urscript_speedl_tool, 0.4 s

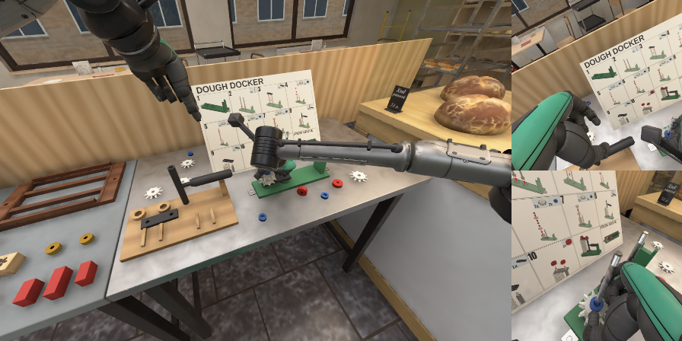R 15 350 416, -30 91 29, 70 1 71, 18, tips 17 24 107, 17 70 108, 7 44 74, -10 40 65, -22 40 57. L -129 136 361, 24 97 9, 34 0 -94, 17, tips 15 -25 124, 15 -70 126, 6 -43 74, -10 -40 66, -21 -39 59. Base. Head 10 24. Camera 418, -3 64 77, 100 5 0

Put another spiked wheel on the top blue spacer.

speedl(in_tool([-0.037, -0.025, -0.079, 0.00, 0.00, 0.00]), a=5) # right
rq_move(208) # right
set_thumb([0.000, 0.000, 0.000]) # right
set_index([0.000, 0.000, 0.000]) # right
set_middle([0.000, 0.000, 0.000]) # right
set_ring([0.000, -0.001, 0.003]) # right
set_little([0.001, -0.001, 0.003]) # right
speedl(in_tool([0.000, 0.000, 0.000, 0.00, 0.00, 0.00]), a=5) # left
rq_move(210) # left
set_thumb([0.000, 0.000, 0.000]) # left
set_index([0.000, 0.000, 0.000]) # left
set_middle([0.000, 0.000, 0.000]) # left
set_ring([0.000, 0.000, 0.000]) # left
set_little([0.000, 0.000, 0.000]) # left
set_base([0.000, 0.000, 0.000])
set_head([0.00, 0.00])
